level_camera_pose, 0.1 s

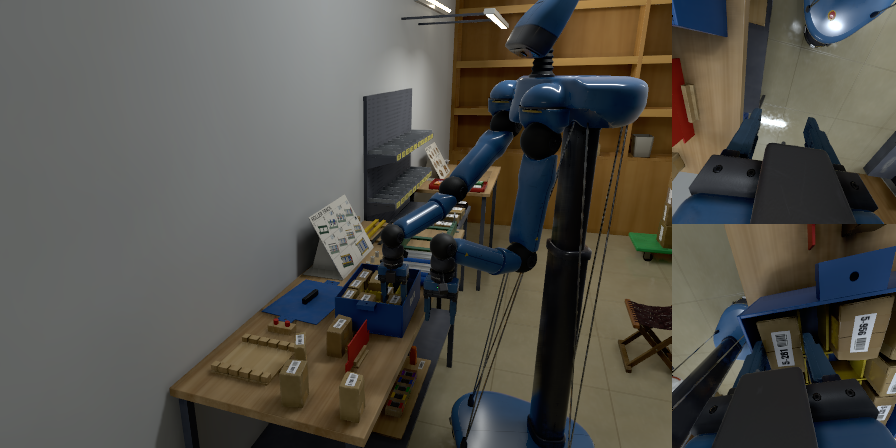R 179 739 1511, 4 100 -1, -94 4 34, 53. L 292 706 1317, 0 100 0, 94 0 -34, 62. Base. Camera 1700, -1 30 95, 100 2 0
R545685628504600499406504534053 L573677579500600500594500466062 B500500500

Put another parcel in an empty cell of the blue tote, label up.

R545681628504600499406504534053 L573677580499600499594500466065
